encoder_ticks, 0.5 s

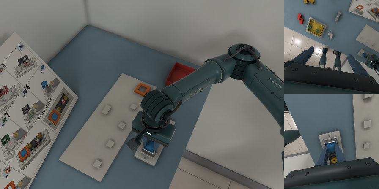R joints 75 62 -76 114 -96 93 -26, 413 -274 43, 0 0 -100, 97 -24 0, 23. L joints 135 11 -119 61 -44 97 -139, 507 89 329, 0 0 -100, 0 -100 0, 110. Torso joints 380. Base. Camera 393 62 739, 10 -59 -80, -98 -22 4
2898,2754,1181,3340,954,3105,1756,23,3579,2178,690,2747,1547,3155,470,110,380,0,0,2048

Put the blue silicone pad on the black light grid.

2897,2754,1180,3340,953,3103,1756,34,3579,2178,689,2746,1547,3156,470,110,380,0,0,2048
